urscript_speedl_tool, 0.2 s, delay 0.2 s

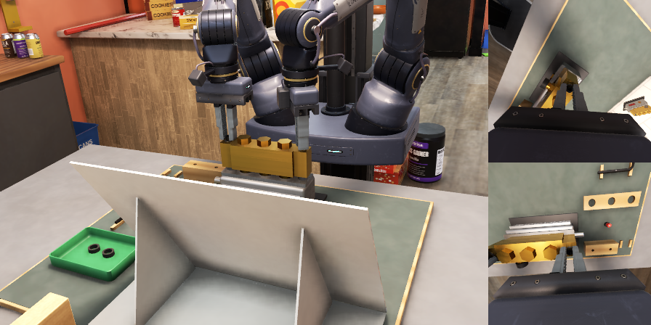R -63 373 991, 0 100 -1, -90 0 43, 12. L 88 374 917, 0 100 0, 8 0 -100, 12. Base. Camera 542, -3 41 91, 100 8 0

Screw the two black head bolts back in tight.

speedl(in_tool([-0.001, -0.006, 0.000, 0.01, -0.04, 2.27]), a=5) # right
rq_move(255) # right
speedl(in_tool([0.000, 0.000, 0.000, -0.01, -0.02, 2.27]), a=5) # left
rq_move(255) # left
set_base([0.000, 0.000, 0.00])
